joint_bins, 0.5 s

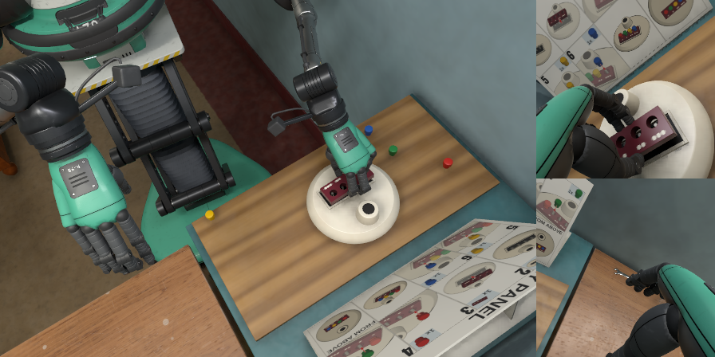R joints 79 23 -60 105 -134 104 -117, 501 -20 341, 0 0 -100, 100 0 0, 96, tips 15 -12 123, 21 106 124, 4 106 125, -13 107 122, -28 104 102. L joints -6 44 -1 117 22 -65 31, 454 341 77, 6 4 -100, -99 -16 -7, 35, tips 16 -21 124, 24 -71 125, 6 -71 125, -10 -43 56, -22 -42 51. Torso joints 320. Base. Camera 805 133 863, -48 7 -88, 38 92 -13

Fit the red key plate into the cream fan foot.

128 128 128 128 128 128 128 255 128 128 128 128 128 128 128 128 128 128 128 128 128 128 128 123 125 127 128 121 134 130 54 128 129 129 128 128 128 128 128 128 128 128 128 128 128 128 128 128 128 128
